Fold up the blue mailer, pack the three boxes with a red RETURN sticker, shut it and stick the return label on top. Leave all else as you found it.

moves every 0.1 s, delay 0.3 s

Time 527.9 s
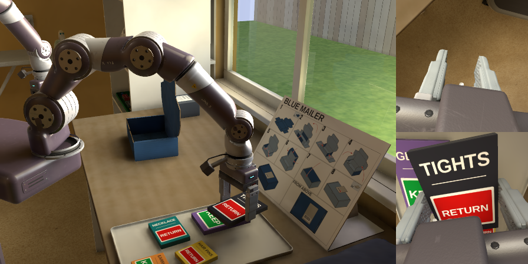C523 R521648473501600500563499422089e467546478 L363629592500600501456501410039e339520552

R461494553501485501500
R461494553501485501500
R461494552501485501500
R461494552501485501500
R462494552501485501500
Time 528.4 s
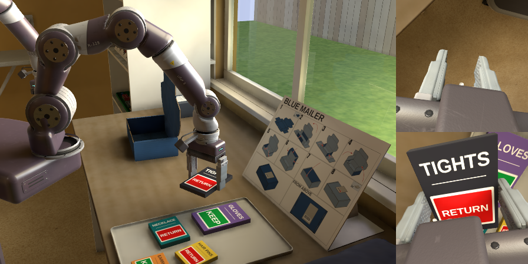C523 R503645498501600499580499440089e457538490 L363629592500600501456501410039e339520552

R462494553501485500500
R462495553501485500500
R464495553501486501500
R466495554501486501500
R468497555501485501500
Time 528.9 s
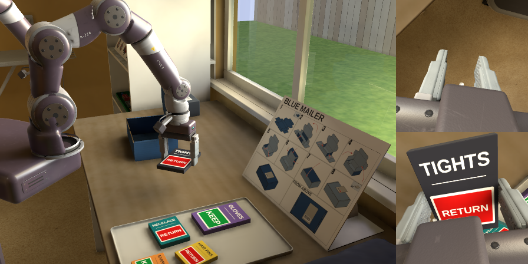C523 R480643528501600499594499467089e442531505 L363629592500600501456501410039e339520552

R470498557501485501500
R473498558501486501500
R476498560501486501500
R478500561501486501500
R479501561501486500500
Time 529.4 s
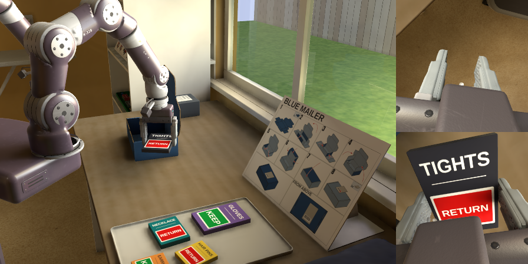C523 R464641558500600499600499492089e435533520 L363629592500600501456501410039e339520552

R481501562502486500500
R481501562502487500500
R481501562501487500500
R483501558501487500500e494528536 Le500501501
R489501537501492500500
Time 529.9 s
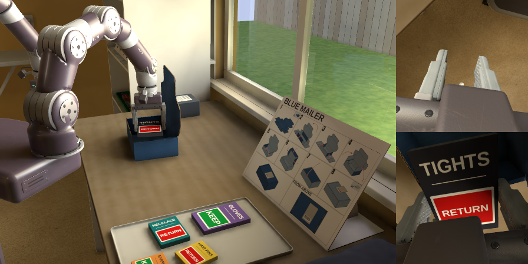C523 R453642590500600499598500518089e431544539 L362629592500600501456501410039e339520552

hold
R499499501502499500500
hold
hold
hold
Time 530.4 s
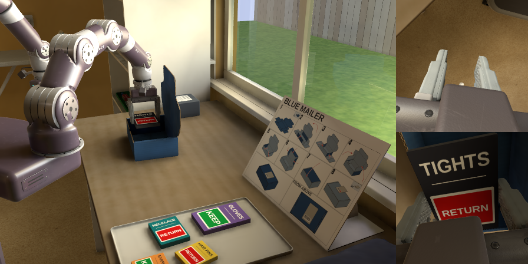C523 R448642606500600499596500529089e429552549 L362629592500600501456501410039e339520552

hold
hold
R501499499
hold
hold
hold
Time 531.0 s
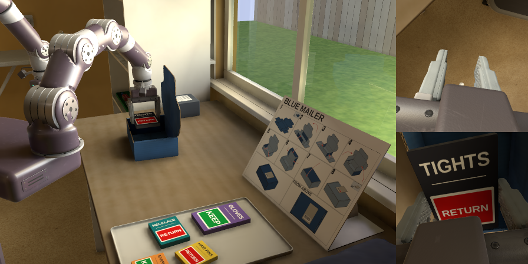C523 R448642606500600500595500530089e429552548 L362629592500600501456501410039e339520552

R501516500 Le498505496
R503532500
R504540499
R504537500
R503533499
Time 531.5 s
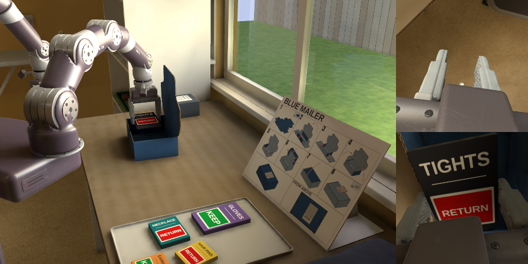C523 R448647607500600500595500530089e430557550 L362630592500600501456501410039e338522551

R502525500
R500519499500500500500
R500514499
R500507499
R500501499501500500505
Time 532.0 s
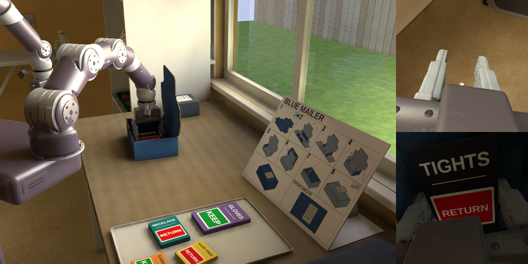C523 R450665607500600500595500530089e432569553 L362629592500600501456501410039e338521551

hold
hold
hold
hold
hold
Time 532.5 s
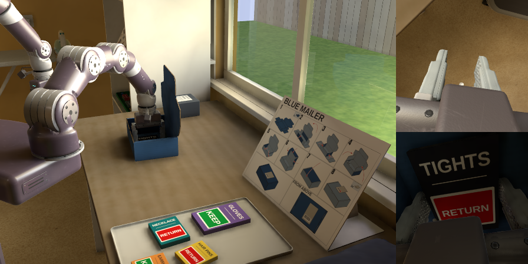C523 R450667607500600500595500530094e432570553 L362629592500600501456501410039e338521551

R499478499
R498457498
R497447497
R497450493
R501462479
R506476464
R511487451499499501500
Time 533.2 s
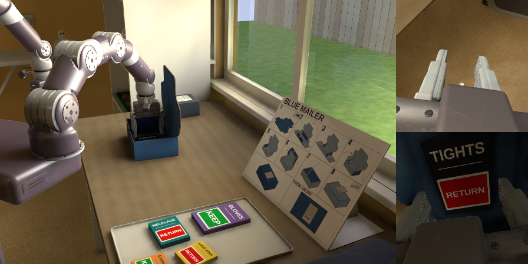C523 R450651606500600501595500530094e430555549 L362629592500600501456501410039e338521551

R512494442499498501500
R513497439499498500500
R513498438e507475470 Le500501500
R513498438499499500500e507479469
R513498439499498500500e506483467
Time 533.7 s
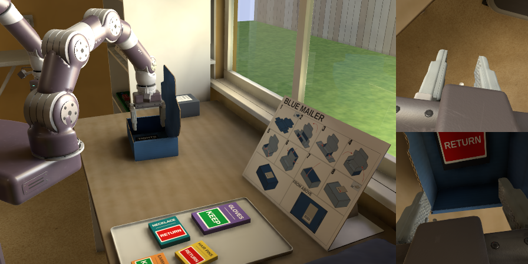C523 R454642587500600501595500531094e431542537 L362629592500600501456501410039e338521551

R513498439e505486467
R513497439499499500500e505487468
R512498439499498500500e504489469
R512499438e504491470
R512500439498498500500
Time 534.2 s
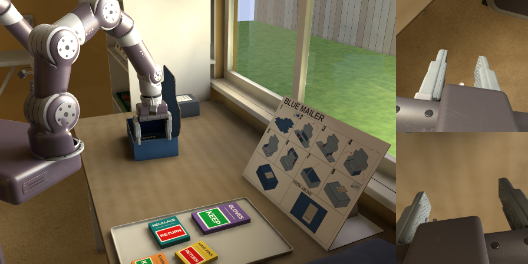C523 R463641552500600501594500534094e435529515 L362629592500600501456501410039e338522551

R513500439498498500500
R513500439499498500500
R512500439499498500500
R513501439499498499500
R513501440499498499500
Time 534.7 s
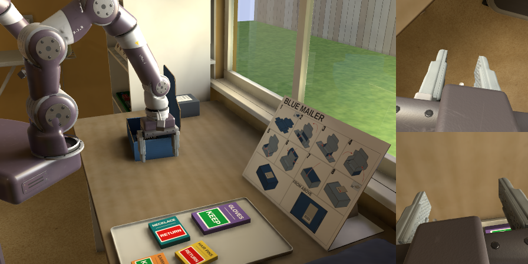C523 R470641520499600501593500537094e438526499 L363629592500600501456501410039e338522551

R513501440498498500500
R513501439498498500500
R513501439499498500500
R513501440499498499500
R513502439498498499500
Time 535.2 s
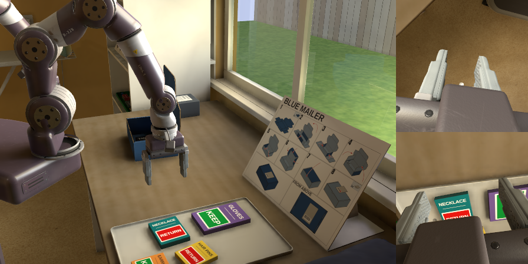C523 R478642488499600501591500541094e443526484 L362629592500600501456501410039e338522551

R512501443498498500500
R507500464
R502500487
R499499498
hold
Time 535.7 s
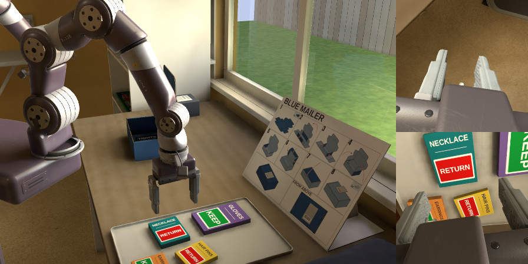C523 R486643458499600501590500544094e448530470 L363629592500600501456501410039e338522551

hold
hold
hold
hold
hold
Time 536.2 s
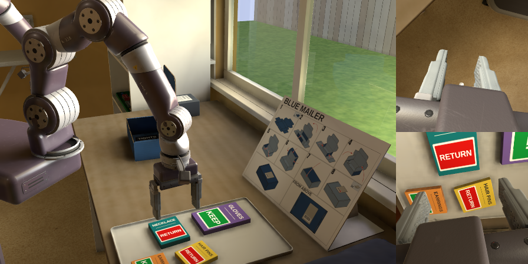C523 R486643456500600500590500544094e448530470 L363629592500600501456501410039e338522551

R494512509
R489525517
R487530520
R488529519500501499500
R491526514
R494523509
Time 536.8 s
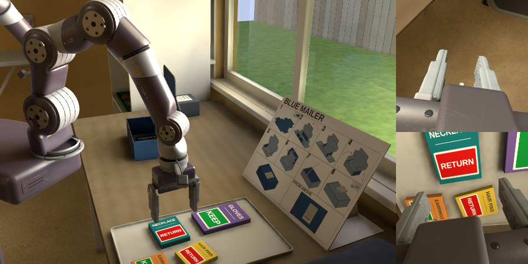C523 R483651461499600500590501544094e451534471 L363629592500600501456501410039e338522551

R497518504
R498515502
R499512501
R499510500
R499506500
